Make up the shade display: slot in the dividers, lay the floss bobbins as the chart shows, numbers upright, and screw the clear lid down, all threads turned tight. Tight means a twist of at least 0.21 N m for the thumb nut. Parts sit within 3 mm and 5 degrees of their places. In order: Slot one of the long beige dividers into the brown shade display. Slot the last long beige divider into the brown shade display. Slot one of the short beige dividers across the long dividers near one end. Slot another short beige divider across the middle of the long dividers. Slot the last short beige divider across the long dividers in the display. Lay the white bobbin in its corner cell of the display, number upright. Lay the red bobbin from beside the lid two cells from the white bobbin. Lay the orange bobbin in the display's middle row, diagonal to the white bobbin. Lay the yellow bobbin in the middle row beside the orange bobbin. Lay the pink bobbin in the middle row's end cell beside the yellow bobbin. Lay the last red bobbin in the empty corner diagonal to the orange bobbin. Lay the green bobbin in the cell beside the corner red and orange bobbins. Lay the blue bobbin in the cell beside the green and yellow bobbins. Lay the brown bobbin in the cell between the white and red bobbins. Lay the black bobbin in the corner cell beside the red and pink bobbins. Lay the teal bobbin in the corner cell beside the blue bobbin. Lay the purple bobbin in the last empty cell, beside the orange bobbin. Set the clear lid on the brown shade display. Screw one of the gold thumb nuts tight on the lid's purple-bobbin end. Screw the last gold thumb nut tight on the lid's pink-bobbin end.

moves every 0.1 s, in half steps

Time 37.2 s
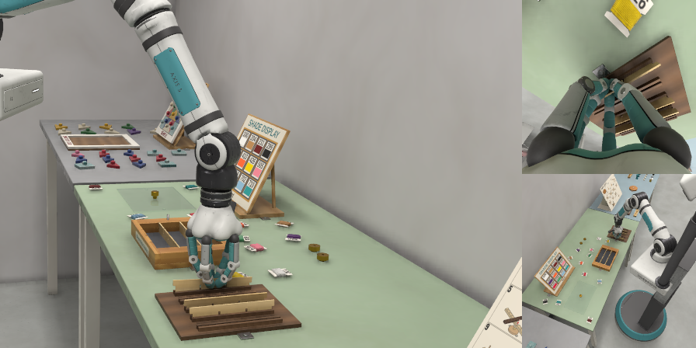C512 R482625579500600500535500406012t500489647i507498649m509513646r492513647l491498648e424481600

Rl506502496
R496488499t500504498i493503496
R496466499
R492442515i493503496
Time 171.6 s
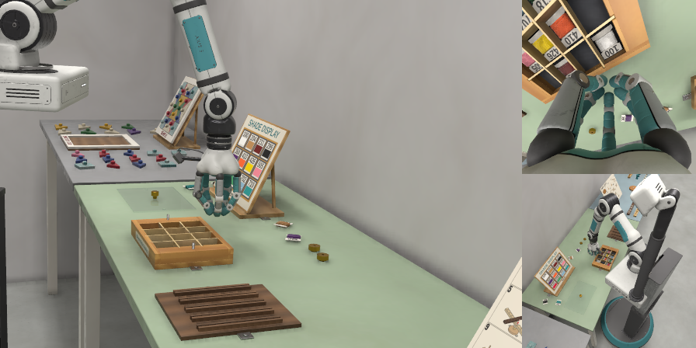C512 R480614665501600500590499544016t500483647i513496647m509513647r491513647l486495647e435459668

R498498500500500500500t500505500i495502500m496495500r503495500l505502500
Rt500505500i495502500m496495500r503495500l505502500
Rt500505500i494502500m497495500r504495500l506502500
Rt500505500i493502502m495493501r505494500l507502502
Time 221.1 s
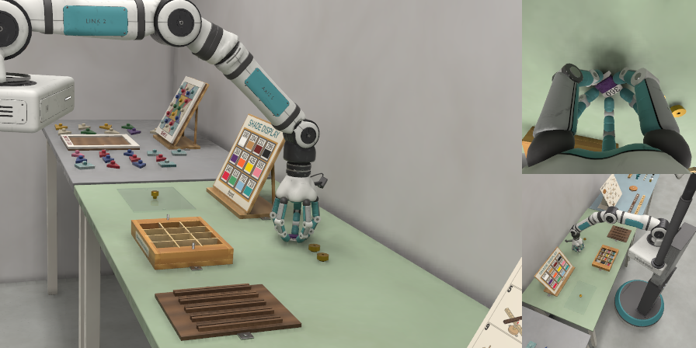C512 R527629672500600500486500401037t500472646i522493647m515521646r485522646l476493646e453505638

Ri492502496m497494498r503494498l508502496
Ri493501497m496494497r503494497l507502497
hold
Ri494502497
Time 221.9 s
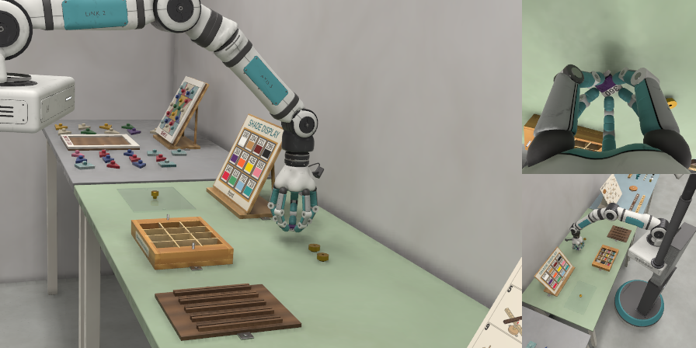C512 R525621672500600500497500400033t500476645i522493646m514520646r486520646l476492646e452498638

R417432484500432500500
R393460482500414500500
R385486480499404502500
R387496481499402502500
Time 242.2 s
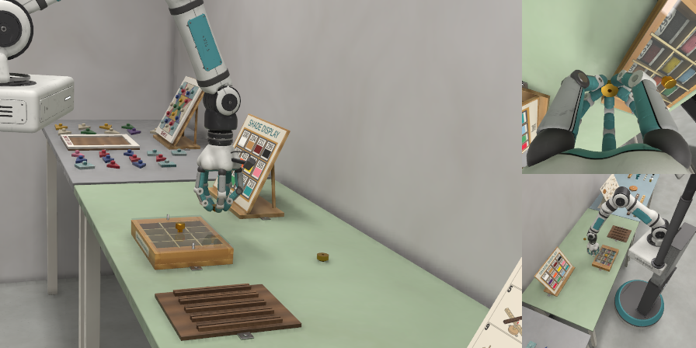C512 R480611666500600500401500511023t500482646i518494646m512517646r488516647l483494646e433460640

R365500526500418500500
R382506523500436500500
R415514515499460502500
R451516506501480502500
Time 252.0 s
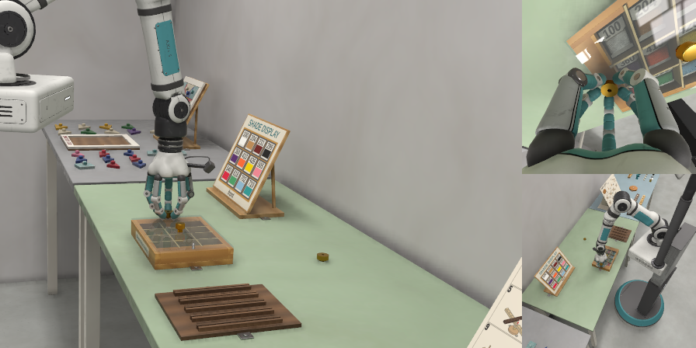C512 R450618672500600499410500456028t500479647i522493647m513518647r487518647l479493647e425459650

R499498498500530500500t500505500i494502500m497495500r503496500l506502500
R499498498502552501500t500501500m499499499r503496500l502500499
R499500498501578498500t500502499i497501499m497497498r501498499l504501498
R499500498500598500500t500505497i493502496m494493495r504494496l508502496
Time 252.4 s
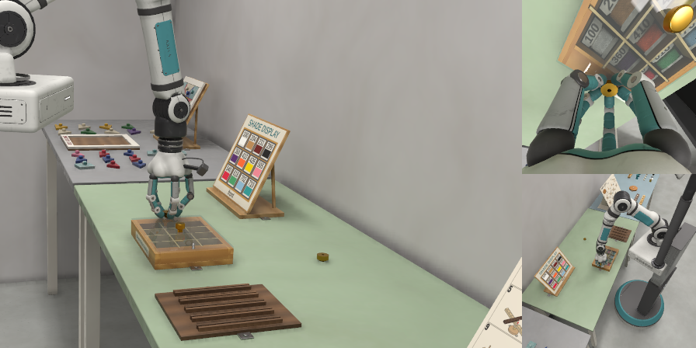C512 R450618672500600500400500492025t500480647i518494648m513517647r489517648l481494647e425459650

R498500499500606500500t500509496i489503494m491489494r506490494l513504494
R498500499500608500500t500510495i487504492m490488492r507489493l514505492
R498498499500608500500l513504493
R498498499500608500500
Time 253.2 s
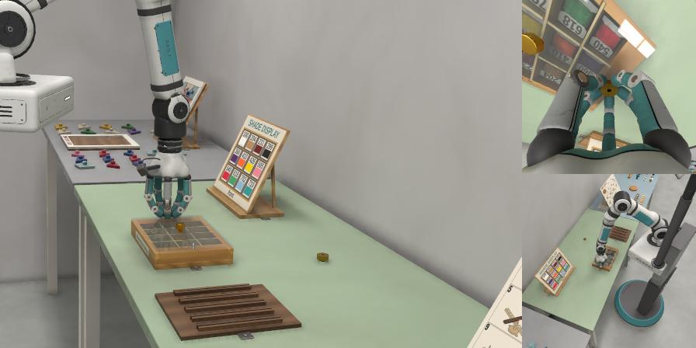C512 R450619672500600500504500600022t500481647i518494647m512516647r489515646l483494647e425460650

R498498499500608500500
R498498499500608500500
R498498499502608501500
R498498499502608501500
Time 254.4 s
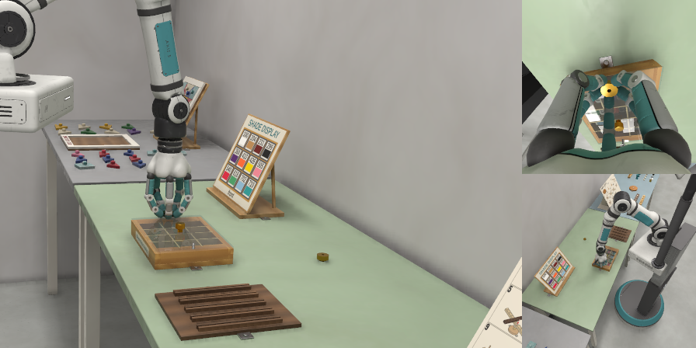C512 R450619672500600499564500423022t500482646i518495646m512516647r489515646l483494647e425460650

R501498498502608501500i488503494l513506493
R499498498500608500500
R499498498500608500500
R499498498501608498500
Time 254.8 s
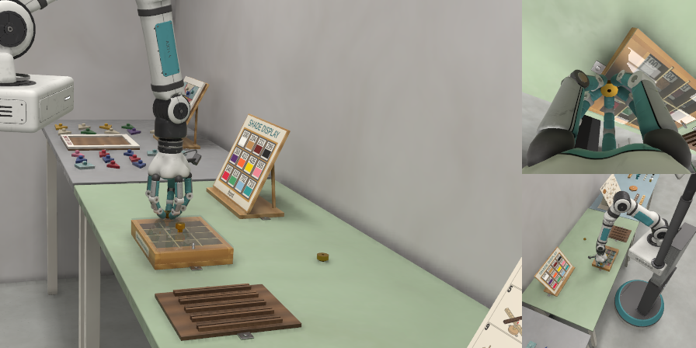C512 R450619672499600500499500400022t500482647i518494646m512516647r489516646l483494647e425460650

R499498498501596498500
R499498498500576500500
R499498498500548500500
R499498498500520500500
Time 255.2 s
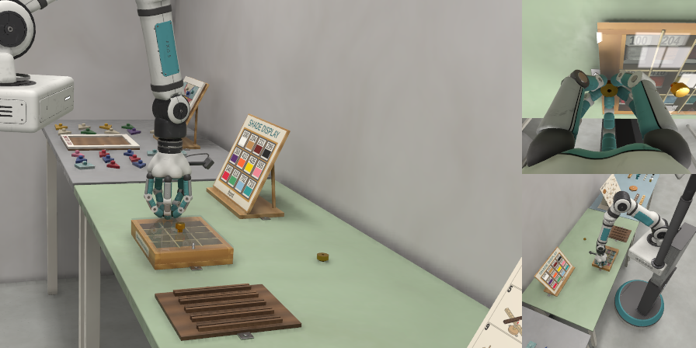C512 R450619672500600500444500417022t500482647i518494647m512516647r489516646l483494647e425460650

hold
hold
R499498498500496500500t500507497i492503496m494492496r505492496l509504496
R499498498500494500500t500502499i497501499m498498499r501498499l503501499
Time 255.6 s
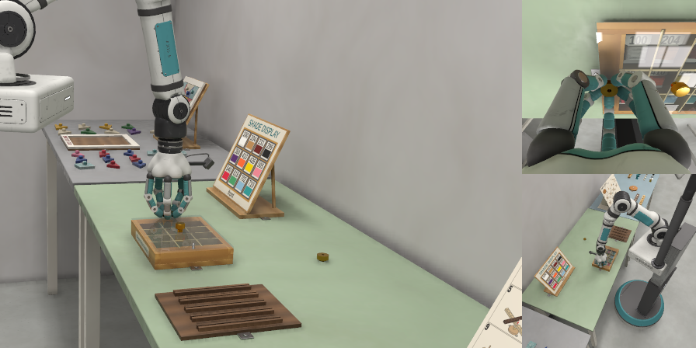C512 R450619672500600500445500416023t500481647i518494647m512516647r489516647l482494647e425460650

R499498498500492500500t500499500i500499500m500501500r500501500l499500500
R499498498500488500500i501499500
R499498498500470500500t500499499m501500499r500501499l499500499
R499498498500448500500i501499499m501500499
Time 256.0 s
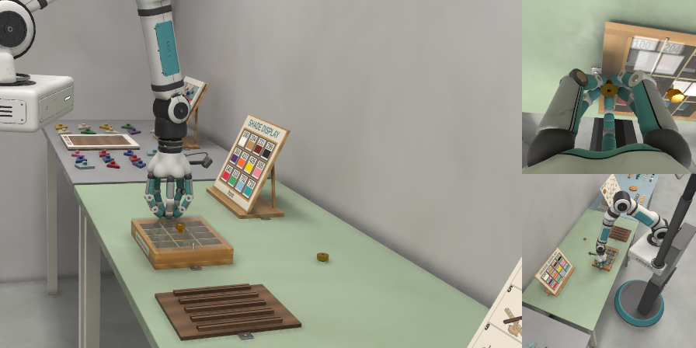C512 R450619672500600500460500408026t500480646i519494647m513517647r488517647l480493647e425460650

R499498498500422500500t500497500i503499500m502502500r498503500l497500500
R499498498500402500500t500494500i506498499m503504500r496505500l494499499
R498498499500394500500i505498500r496505500
R496498499500394500500t500497500i503499500m501502500r498502500l497499500
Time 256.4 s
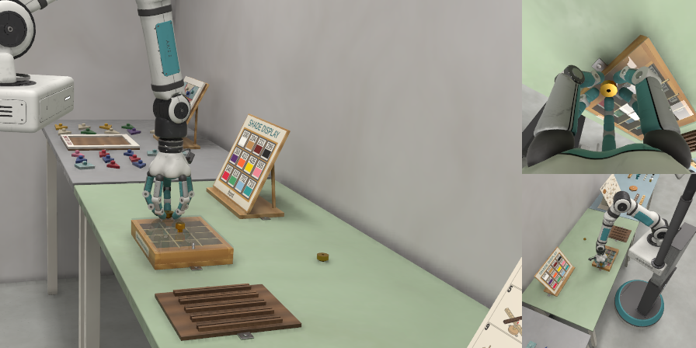C512 R450619672500600499530500405036t500474646i524492646m515520647r484522646l475492646e425460650

R497498497502392501500
R499498498502392501500r501499500
R499498498500392500500
R499498498501392498500
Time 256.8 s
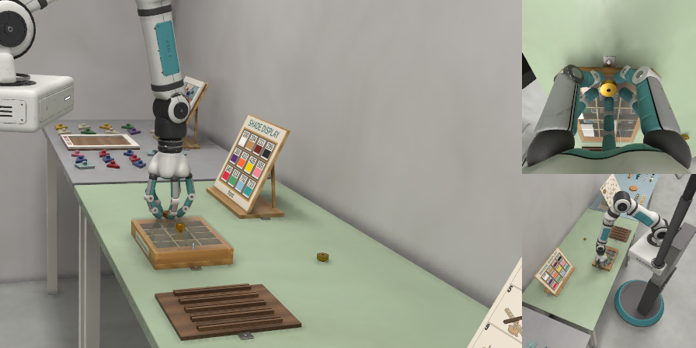C512 R450619672500600500585500447036t500474646i525492646m515521647r485521646l475492647e425460650

R498498499500392500500
R499498498500392500500
R499498498500392500500
R499498498500392500500
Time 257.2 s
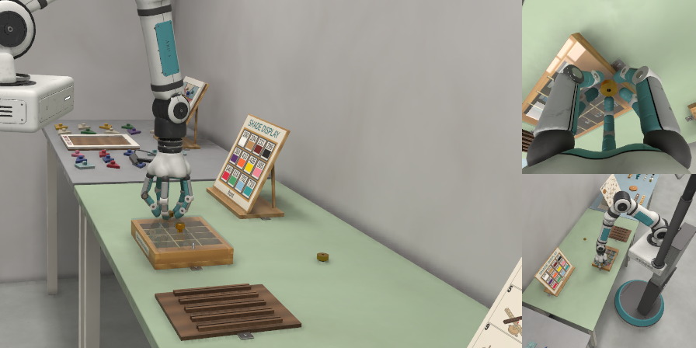C512 R450619672500600500594500534036t500474646i525492646m515521647r485521646l475492647e425460650

R498498499500392500500
R498498499500392500500
R499498498500394500500
R499498498500394500500
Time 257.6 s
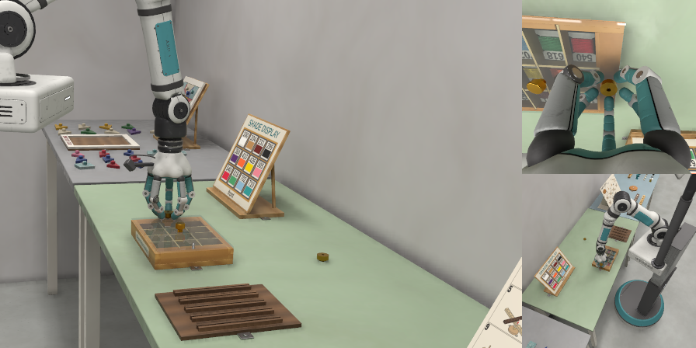C512 R450619672500600500551500586036t500474646i525492646m515521647r485521646l475492647e425460650

R499498498500392500500
R499498498500392500500
R499498498500392500500
R497498497500392500500
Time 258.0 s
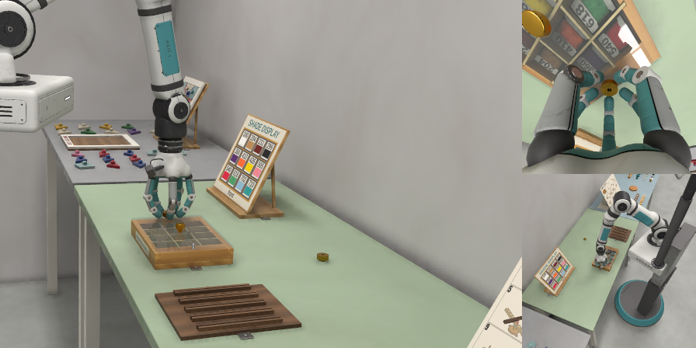C512 R450619672500600500464500593036t500474646i525492646m515521647r485521646l475492647e425460650

R496498499500392500500
R498498499500392500500
R499498498500392500500
R499500498500392500500
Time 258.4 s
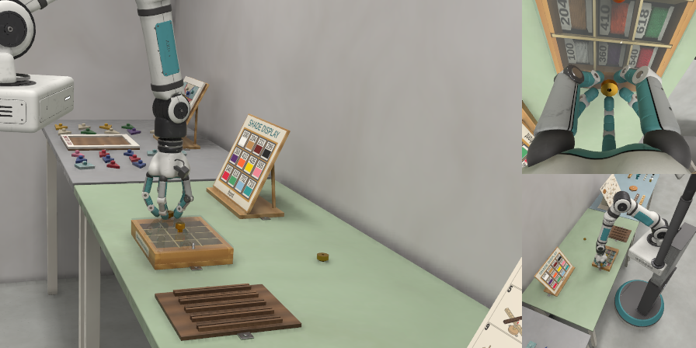C512 R450619672500600500412500548036t500474646i525492646m515521647r485521646l475492647e425460650

R499498498500392500500
R499498498502392501500
R499498498502404501500
R499498498500424500500
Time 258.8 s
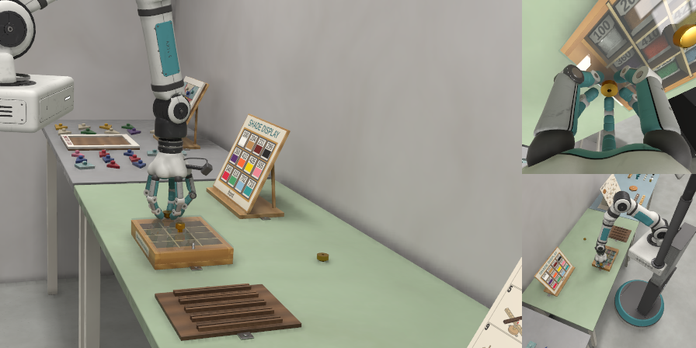C512 R450619672500600500406500467036t500474646i525492646m515521647r485521646l475492647e425460650

R499498498500452500500
hold
R499498498501496498500
hold
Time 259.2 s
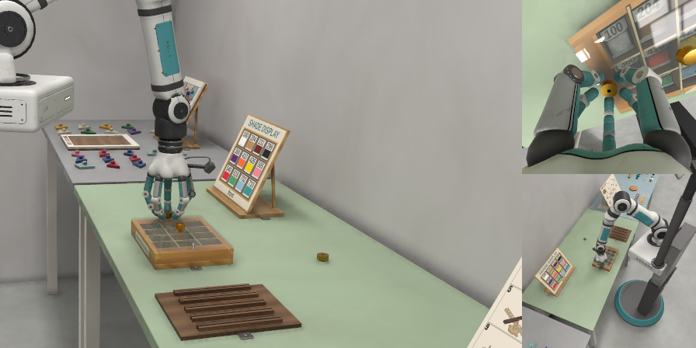C512 R450619672500600500412500453036t500474646i525492646m515521647r485521646l475492647e425460650

hold
Rl501500500
R498498499500504500500t500503500i497501500m497497500r502497500l504502500
R498498499500506500500t500504500i496502500m497496500r503496500l505502500
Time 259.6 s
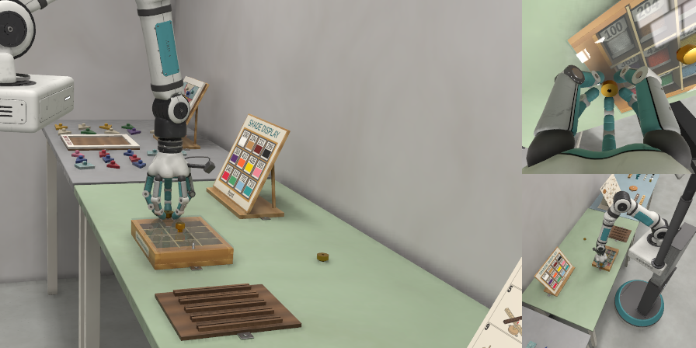C512 R450619672500600500411500454033t500475646i524492647m514520647r486520647l477493647e425460650

R497498497500508500500t500504500i496502500m497496500l506502500
R497498497500512500500t500505500i495502500m497495500r503496500l506502500
R499498498500530500500t500504500i495501500m497495499r503496500l506502499
R499498498500552500500t500504500i495501500m499499499r503496500l501500499
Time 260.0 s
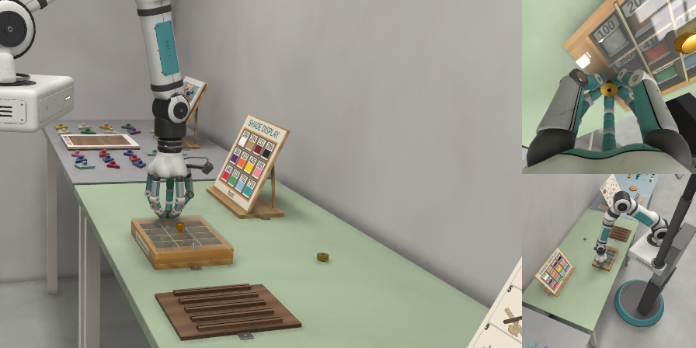C512 R450619672500600500405500470024t500480647i519494647m513516647r489516647l481495648e425460650

R499498498500578500500t500501499i498501499m497498498r501498499l504501498
R499500498500598500500t500504498i494503496m494494496r503495496l509502496
R499500498500606500500t500507496i490504494m491490494r506491494l514503493
R498498499500608500500t500508496i488504493m490489493r507489493l515504492
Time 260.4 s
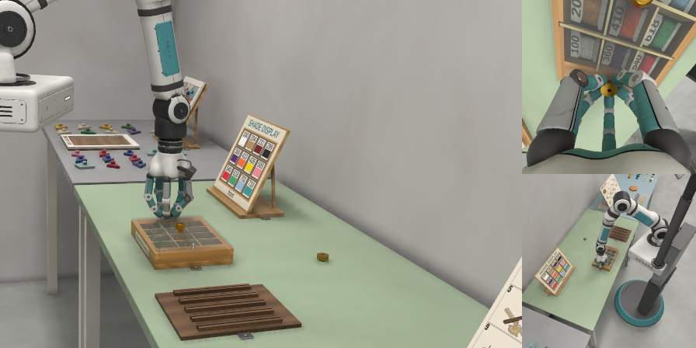C512 R450619672500600500408500540022t500481646i518494646m512515647r489515646l481495647e425460650

R498498499501608498500m491489493r507490494
R499498498501608498500
R499498498500608500500l514504493
R499498498500608500500
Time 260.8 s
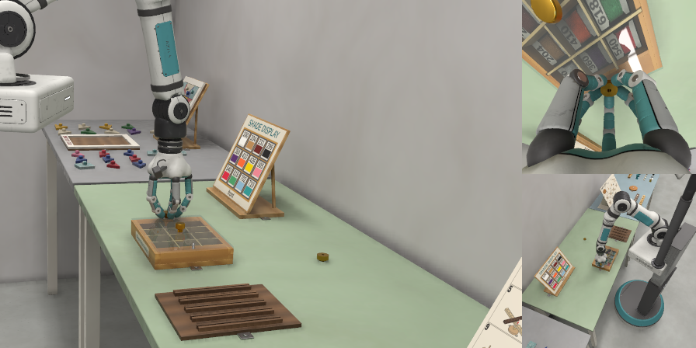C512 R450619672500600500465500594021t500481646i518494646m512515647r489515646l482495647e425460650

R499498498500608500500
R498498499502608501500
R498498499500608500500
R499498498500608500500
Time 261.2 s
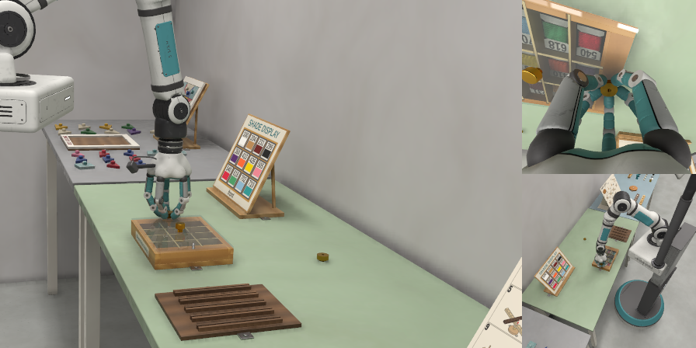C512 R450619672500600500543501590021t500481646i518494646m512515646r489515646l482494647e425460650

R498498499500608500500m490491494l514503493
R498498499500608500500
R498498499500608500500
R498498499501608498500
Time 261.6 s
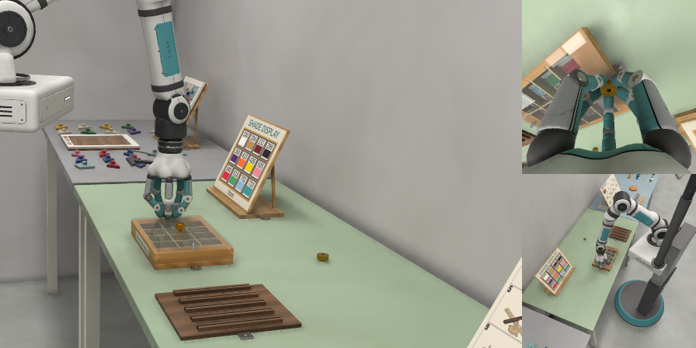C512 R450619672500600500595500532021t500481646i518494646m511515647r489515646l481494647e425460650

R499498498501608498500
R499498498500608500500
R498498499502608501500
R498498499500608500500
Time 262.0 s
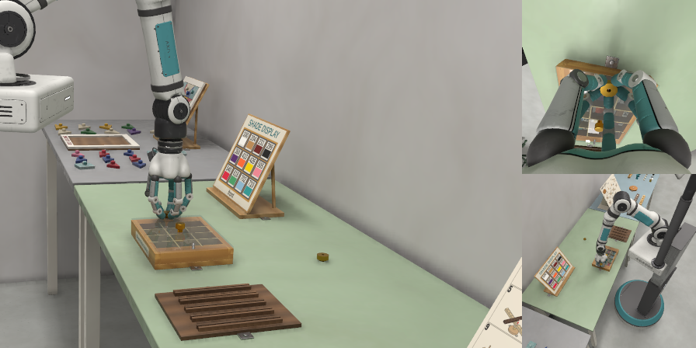C512 R450619672500600500593500463021t500481646i518494646m511515647r489515646l481494647e425460650

R498498499500608500500
R498498499501608498500
R499498498501608498500
R498498499500608500500
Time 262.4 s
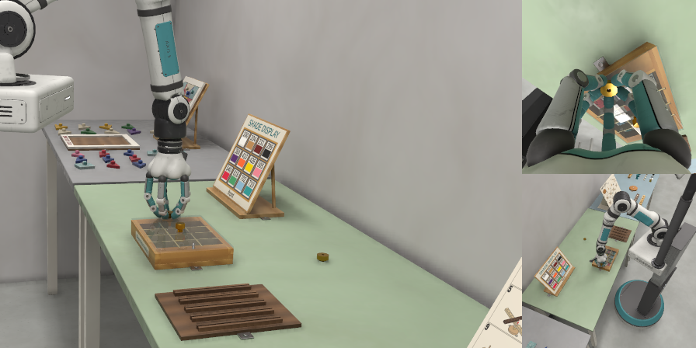C512 R450619672500600500529500404021t500481646i518494646m511515647r489515646l482494647e425460650

R498498499502608501500
R499498498500608500500
R499498498500596500500
R498498499501576498500m491490493l514505492
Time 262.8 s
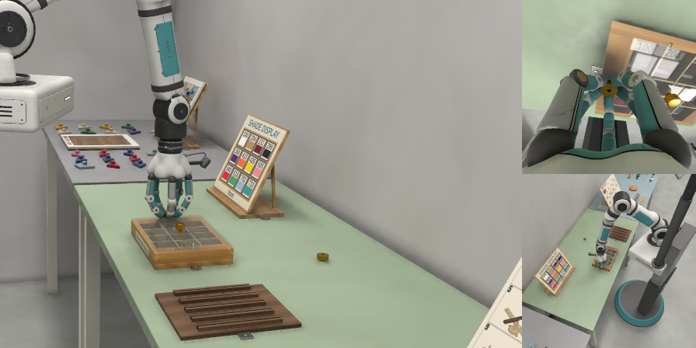C512 R450619672499600500464500407021t500481646i518495646m511515647r489515646l482494647e425460650

R498498499501548498500
R498498499500522500500
hold
hold
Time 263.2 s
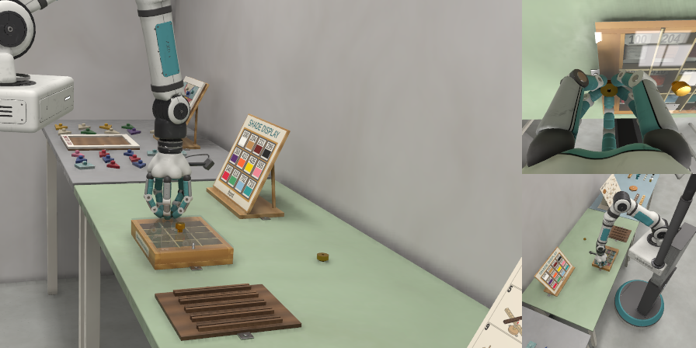C512 R450619672500600500444500417021t500481646i518494646m512515647r489515646l482495647e425460650

R499498498500496500500t500505497i492502496m493493495r505493496l510503495
R499498498500492500500t500502499i498501499m498498499r501498499l503501499
R499498498501492498500t500499500i501500500m501500500r500501500l499500500
R499498498501488498500m501500500r500501500
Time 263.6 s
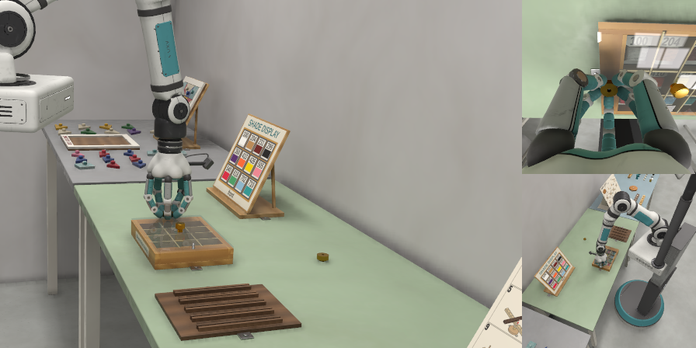C512 R450619672500600500448500415024t500480646i520495646m512516647r488516647l480494647e425460650

R499498498500470500500t500499500i501499500m501500500
R499498498500448500500t500499500m501501500r500501500l499500500
R499498498502422501500t500497500i503498500m502503500r499503500l497499500
R498498499502402501500t500495500i504498500m503505499r497505499l494498499
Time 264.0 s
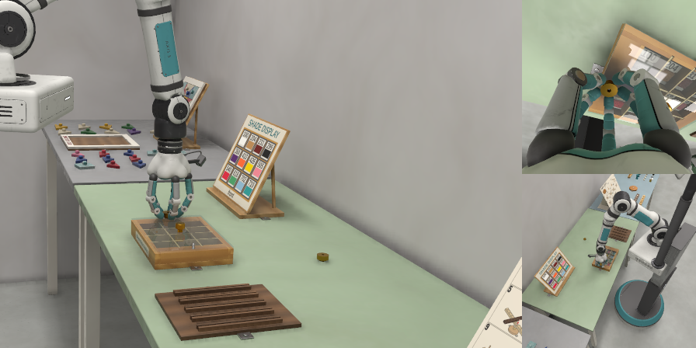C512 R450619672500600500491500400029t500478646i521493646m514518647r487518647l478494647e425460650

R499498498500394500500l496498499
R499498498500392500500
R499498498500392500500m500501500r499501500
R499498498500392500500
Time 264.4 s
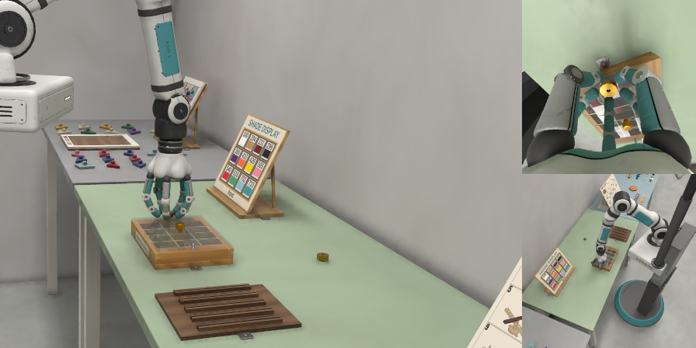C512 R450619672500600500565500424036t500475646i524492647m516521646r485521646l475492646e425460650

R499498498500392500500
R498498499500392500500
R498498499500392500500
R497498497500392500500
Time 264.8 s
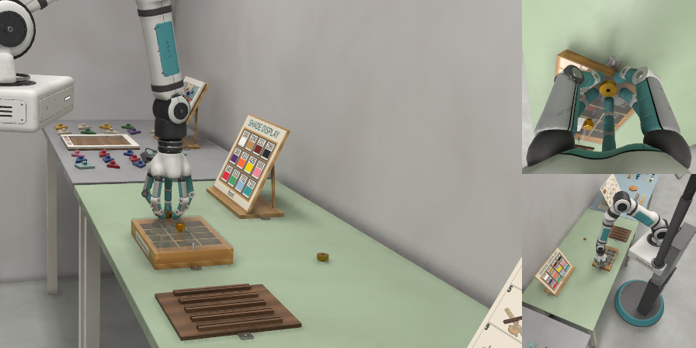C512 R450619673500600500600500494036t500475646i524492647m515521646r485521646l475492646e425460650

R497498497500392500500
R499498498500394500500
R499498498500394500500
R499498498500392500500
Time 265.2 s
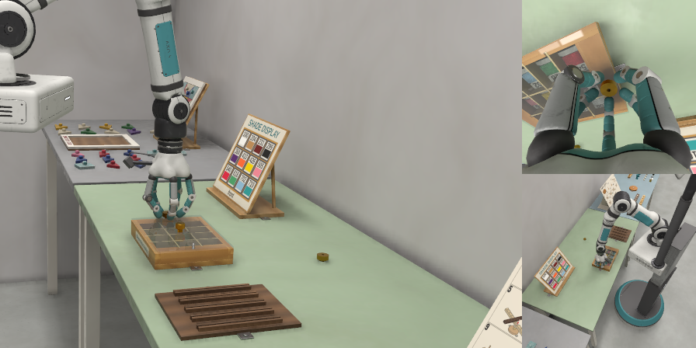C512 R450619672500600500574500567036t500475646i524492647m515521646r485521646l475492646e425460650

R499498498500392500500
R498498499500392500500
R498498499500392500500
R499498498500392500500
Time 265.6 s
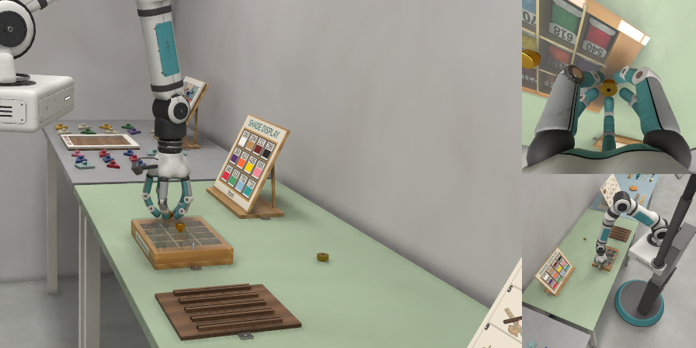C512 R450619672500600500503500600036t500475646i524492647m515521646r485521646l475492646e425460650

R499498498500392500500
R499498498500392500500
R499498498500392500500
R499498498500392500500
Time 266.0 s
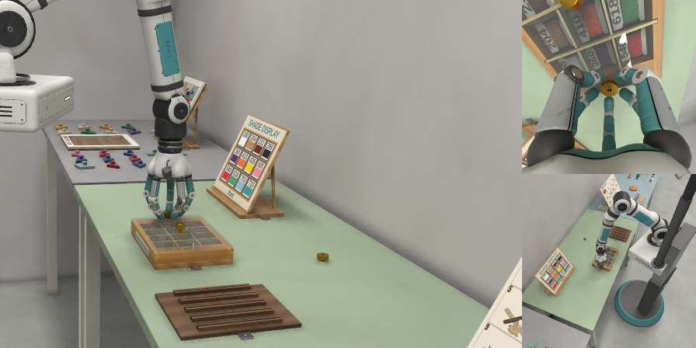C512 R450619672500600500430500572036t500475646i524492647m515521646r485521646l475492646e425460650

R498498499500392500500
R496498499500392500500
R497498497500392500500
R499498498502392501500
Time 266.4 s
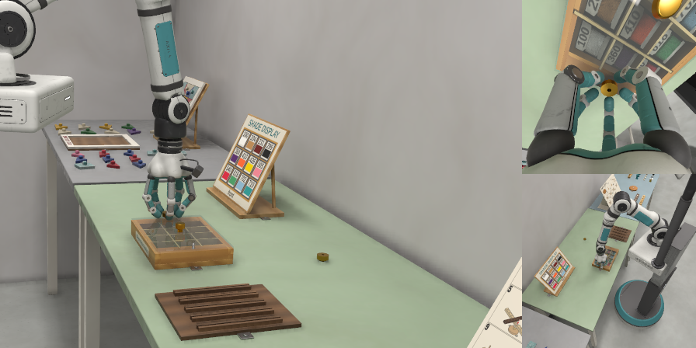C512 R450619672500600500400500499036t500475646i524492647m515521646r485521646l475492646e425460650

R499498498502404501500
R499498498500424500500
R499498498500452500500
hold
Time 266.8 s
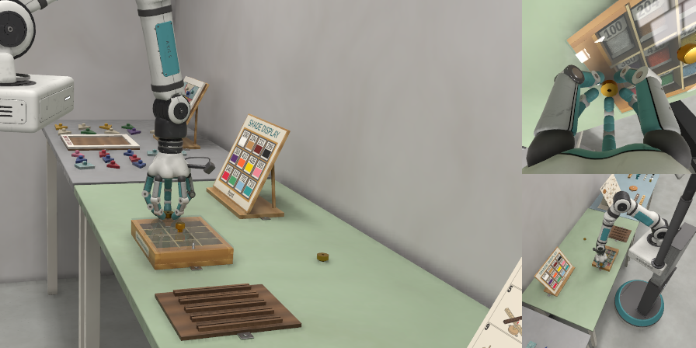C512 R450619672500600500412500453036t500475646i524492647m515521646r485521646l475492646e425460650

hold
Rr499501500
R499498498501502498500t500503500i496501500m498497500r501498500l503501500
R499498498501506498500t500504500i495501500m497496500r502497500l504501500
R498498499500508500500l504501500
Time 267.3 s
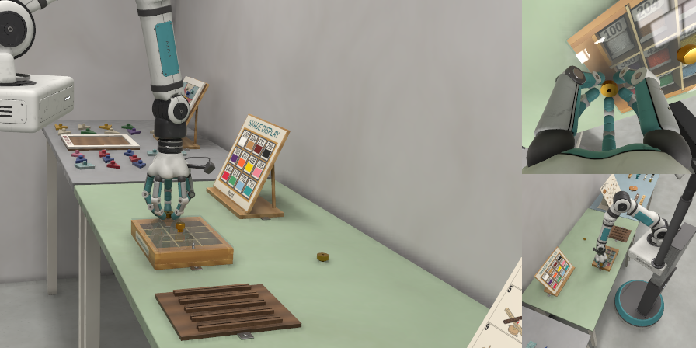C512 R450619672500600500411500455032t500477646i522493647m514519647r485520646l477493646e425460650

R498498499500512500500t500504500i495502500m497496500r502497500l504501500
R499498498500530500500t500504500i495502500m497496500r502497500l504501500
R497498497500552500500t500504501i499500500m499500500r502497501l504501500
R497498497500578500500t500504500m500501499r502497500l502501500
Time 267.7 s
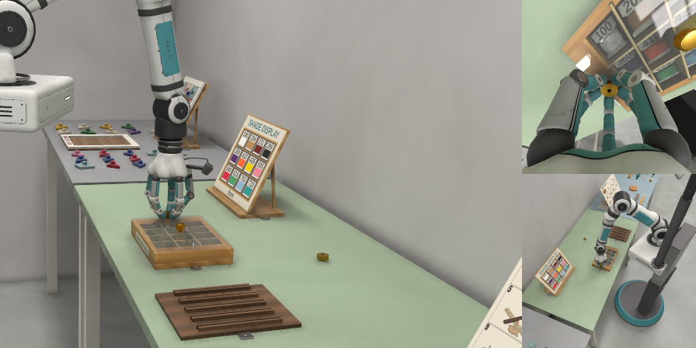C512 R450619672500600500403500476025t500481647i519493648m512516647r487517646l480494647e425460650

R496500499500598500500t500499500m500501499r503496500l500500499
R497500497500606500500t500502499i497502499m498498499r501499499l502500499
R497500497500608500500t500506497i492504496m495494497r503496497l507501497
R499498498500608500500t500510495i488505494m493491495r505493495l511503495
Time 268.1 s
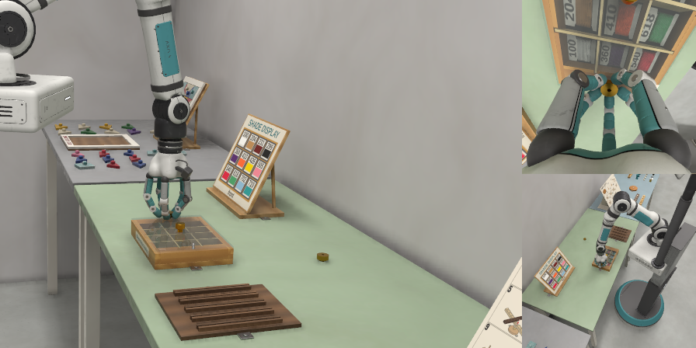C512 R450619672500600500413500549024t500481647i519493647m512517646r489516646l481494647e425460650

R499498498500608500500t500511495i487505493m492489494r506490494l513504494
R498498499500608500500
R498498499500608500500i487503493
R498498499500608500500
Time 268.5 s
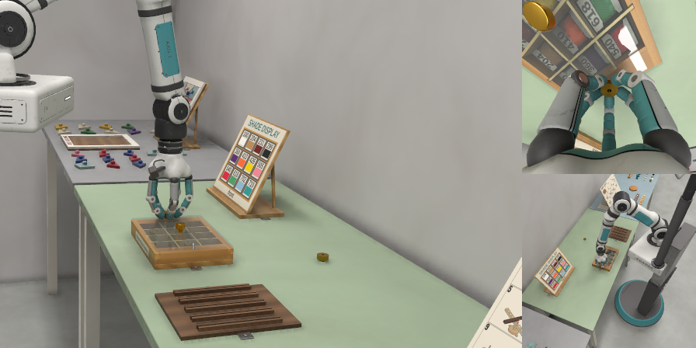C512 R450619672500600500474500597022t500482647i518494647m512516646r489515646l482494646e425460650

R498498499500608500500
R498498499501608498500
R498498499501608498500
R498498499502608501500
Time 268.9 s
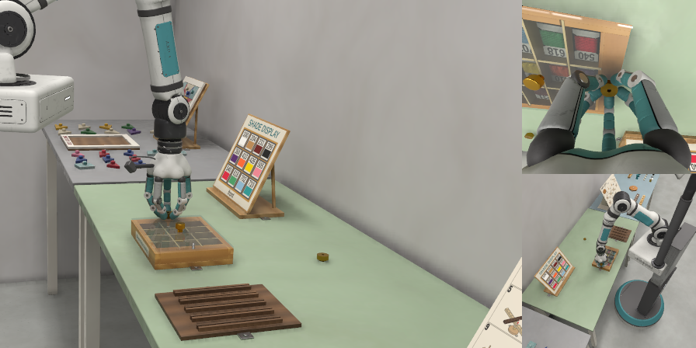C512 R450619672500600499552500586022t500482647i518493647m512516646r489515646l482494646e425460650

R498498499502608501500
R500498500500608500500
R500498500500608500500
R498498499500608500500
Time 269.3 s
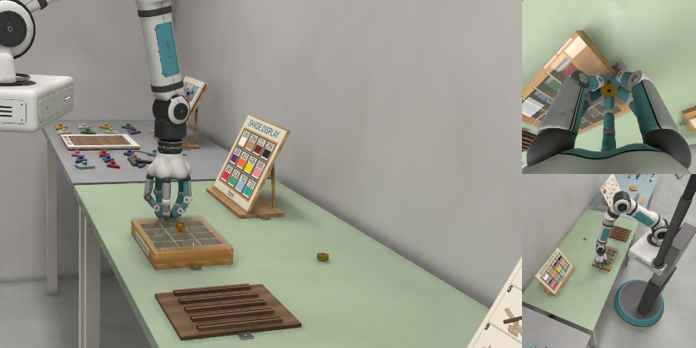C512 R450619672500600500595500532022t500482647i518493647m512516646r489515646l482494647e425460650

R500498500501608498500
R500498500501608498500i488502494m494489494r505491495
R500498500500610500500
R501498498502610501500
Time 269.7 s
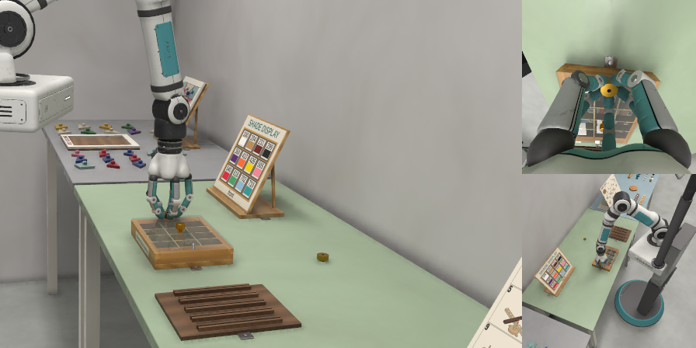C512 R450619672500600499584500445022t500482647i518493647m512516646r489515646l482494647e425460650

R501498498501608498500
R500498500501608498500
R498498499500608500500
R499498498500608500500
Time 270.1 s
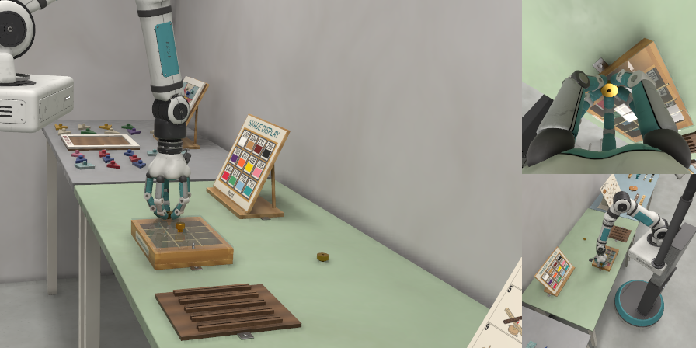C512 R450619672500600500519500402022t500482647i518493647m512516646r489515646l482495646e425460650

R501498498500608500500
R499498498501596498500
R499498498501576498500
R499498498500548500500
